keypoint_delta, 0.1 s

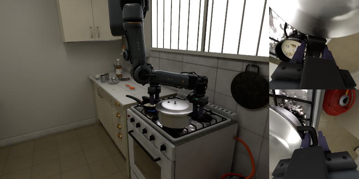R 365 477 962, 2 100 0, 71 -1 -71, 25. L 128 478 1192, 1 100 2, -69 3 -73, 49. Base. Camera 607, -1 30 95, 100 4 0

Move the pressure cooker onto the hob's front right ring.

R500500500495500504504500494 L500501501486500484514499513 B500500500
